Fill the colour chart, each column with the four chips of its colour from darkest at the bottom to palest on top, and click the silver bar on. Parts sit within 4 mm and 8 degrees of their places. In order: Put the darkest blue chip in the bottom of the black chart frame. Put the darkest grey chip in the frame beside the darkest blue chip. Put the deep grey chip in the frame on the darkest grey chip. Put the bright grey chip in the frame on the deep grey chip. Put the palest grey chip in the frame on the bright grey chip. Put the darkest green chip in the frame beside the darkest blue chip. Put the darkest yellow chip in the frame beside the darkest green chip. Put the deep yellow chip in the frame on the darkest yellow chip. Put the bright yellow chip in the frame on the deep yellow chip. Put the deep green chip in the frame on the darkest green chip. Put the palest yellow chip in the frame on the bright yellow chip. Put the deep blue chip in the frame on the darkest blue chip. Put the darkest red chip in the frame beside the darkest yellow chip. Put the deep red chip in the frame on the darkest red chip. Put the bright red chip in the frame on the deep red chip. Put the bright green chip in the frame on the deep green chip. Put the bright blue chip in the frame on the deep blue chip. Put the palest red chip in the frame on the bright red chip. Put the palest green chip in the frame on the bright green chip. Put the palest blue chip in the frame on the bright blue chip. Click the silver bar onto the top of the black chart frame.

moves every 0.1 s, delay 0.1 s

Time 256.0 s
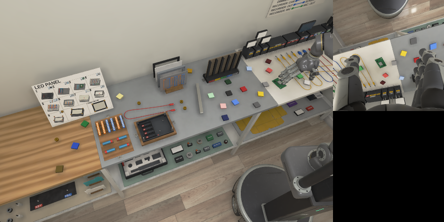C557 R703767484500600500400500495152t500408676i530590678m500590678r470590678e716684387

hold
R500498500
R500492500e500492500
R500485500e500484500
R500479500e500480500
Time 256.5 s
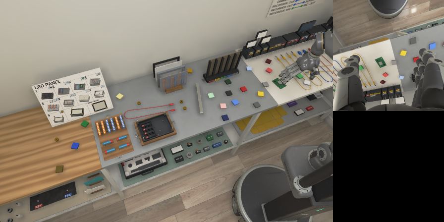C557 R703764484500600500400500495152t500408676i530590678m500590678r470590678e716683387

R500475500e500480499
R500476500e500480499
R500480500e500480500
R500480500e500480500
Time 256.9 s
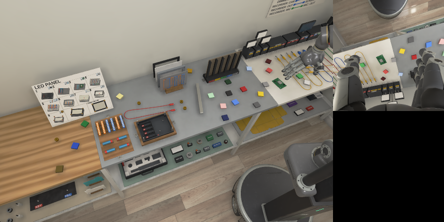C557 R703754484500600500400500495152t500408676i530590678m500590678r470590678e716674387

R500480500e500480500
R500481500e500480500
R500481500e500480500
R500480500e500480500
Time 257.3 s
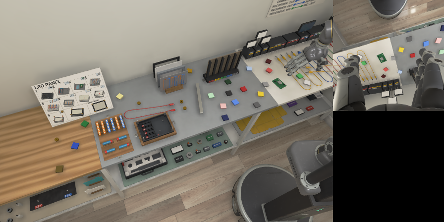C557 R703745484500600500400500495152t500408676i530590678m500590678r470590678e716665387

R500480500e500480500
R500483500e500480500
R500489500e500483501
hold
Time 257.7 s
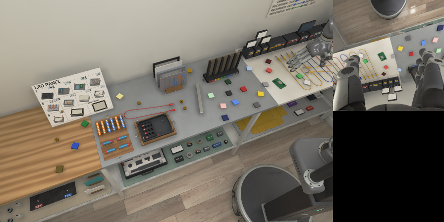C557 R703737484500600500400500495152t500408676i530590678m500590678r470590678e716656387

hold
hold
hold
hold
Ri500501500r500501500
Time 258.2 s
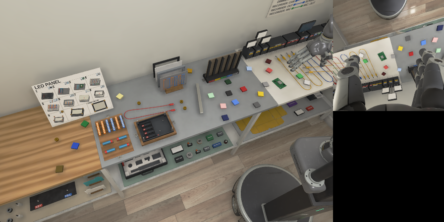C557 R703737484500600500400500495152t500408676i530590678m500590678r470590678e716654387

Ri500508497r500508497
Ri500517491r500517491
Ri500528483r500528483
hold
Ri500518487r500518487
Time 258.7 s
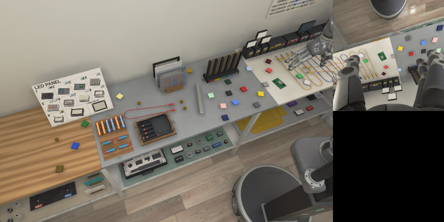C557 R703737484500600500400500495152t500407676i530612667m500590678r470612667e716654387

hold
Ri500505496r500505496
hold
R498498499t500506500m500494500
R492493497500498500500t500512500m500488500
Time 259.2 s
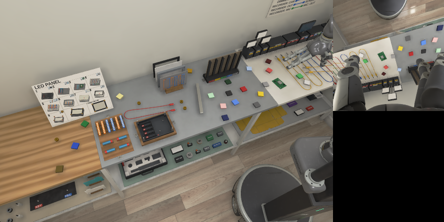C557 R703737484500600500400500495152t500407676i530625657m500590678r470625657e716654387

R483492494500495500500t500511500m500489500
R470501491500490500500t500510499m500490499
R460513488500486500500t500508499m500490499
R455521486500484500500t500507500m500489500
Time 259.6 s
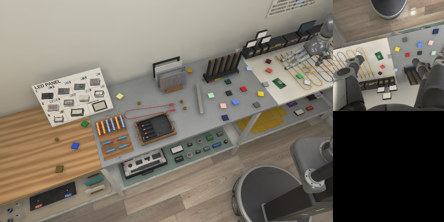C557 R695735481500600500401500487134t500420676i530624658m500577678r470624658e715654385

R455525485500483500500t500507500m500488500
R455527485500482500500t500507500m500488500
R455529486500482501500t500507500m500488500
R456530487500483501500t500508500m500488500
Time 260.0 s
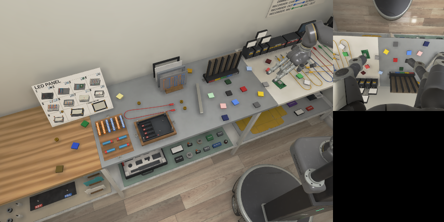C557 R675746475501600500408501462111t500428676i530624658m500563678r470624658e712654386

R457530486500483501500t500508499m500488500
R457531486500482501500t500509500m500488500
R458532486500482501500t500509500m500488500
R458532487500482501500t500510500m500495500
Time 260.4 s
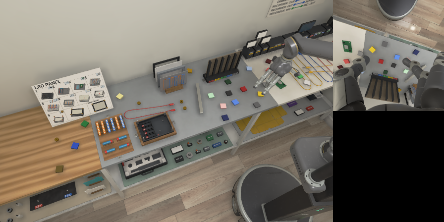C557 R656760468501600499421500438089t500437676i530624658m500548678r470624658e707656392

R458532487500482501500t500510500m500495500
R458533487501482501500t500510500m500496500
R459534487501482501500t500511500
R460534487500483501500t500511500
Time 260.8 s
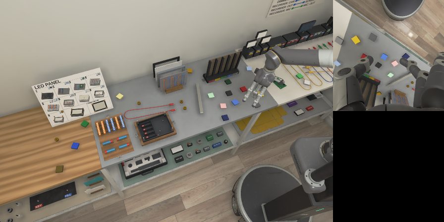C557 R637774462501600499441500419071t500447676i530624658m500541678r470624658e700661402

R460534488500483501500t500504500m500492499
R460536488500482501500m500499500
R461537488500482501500t500502500m500498500
R463538489501482501500t500504500m500503501
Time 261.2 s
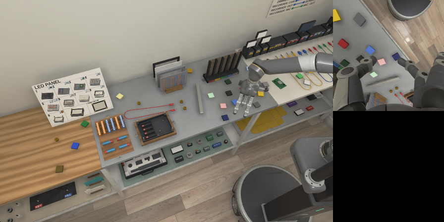C557 R619790456501600499466499406057t500455676i530624658m500535678r470624658e690669412

R465537490501483501500m500502500
R470535491500485501500m500502500
R477532493500487501500
R486526496501490501500
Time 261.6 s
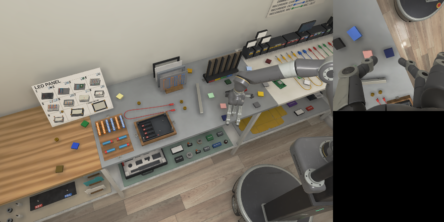C557 R604807451501600498491499400057t500458676i530624658m500538678r470624658e677681420

R492519499501494501500
R496512499500497501500
R499507500
hold
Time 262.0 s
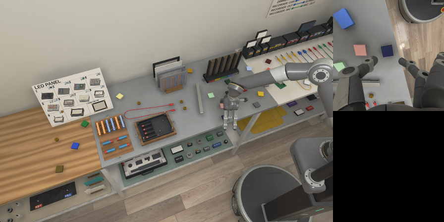C557 R599816450501600499502499400057t500458676i530624658m500538678r470624658e672687423

hold
hold
hold
hold
R500506500500498500500
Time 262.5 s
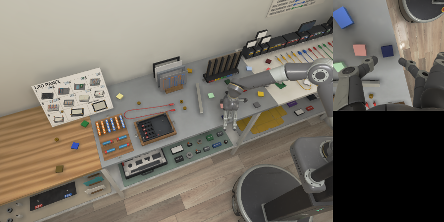C557 R599816450500600499502499400057t500458676i530624658m500538678r470624658e672687424

R499514500500496500500
R499520500500496500500
R500520501501496501500t500505500m500496500
R501517500t500506500m500495500
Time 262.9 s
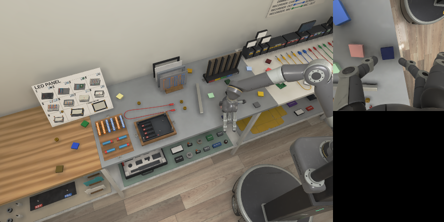C557 R598823450500600499507499400057t500458676i530624658m500538678r470624658e671690425

R500513500m500495500
R500509500500500500500t500506500m500495500
R500506500t500506500m500495500
Rt500506500m500495500
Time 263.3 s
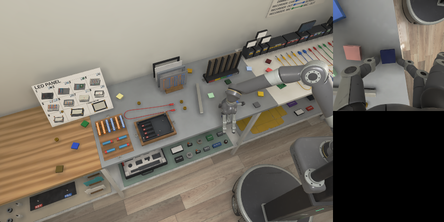C557 R598828451500600500508500400045t500464676i530624658m500532678r470624658e669693427

Rt500506500m500495500
Rt500506500m500495500
Rt500506499m500495500
Rt500503499m500498499
Rt500505498i500498501m500493498r500498501
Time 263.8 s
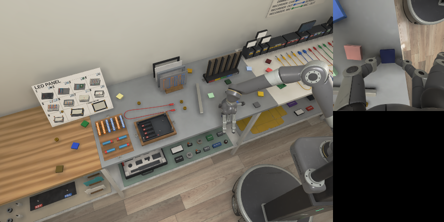C557 R598828451500600500508500400037t500468676i530624658m500528678r470624658e669693427

Rt500506498i500494505m500493498r500494505
Ri500492507r500492507
R501502499i500494504r500494504
R501497499i500496503r500496503
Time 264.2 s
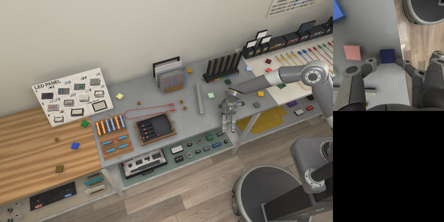C557 R598828451500600500509500400036t500468676i530615665m500527678r470615665e669693427

R501490499500501501500
R502479500502503504500i500494504m500493498r500494504
R503469500504505507500i500496502r500496502
R504461502506506509500
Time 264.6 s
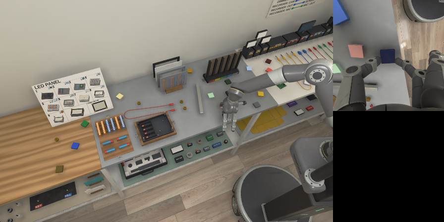C557 R599822451496600502505503400036t500468676i530610669m500527678r470610669e671689425

R505457503507507511500i500497502r500497502
R506454505507508513500i500494503r500494503
R508452507508509513500
R510453510508509513500
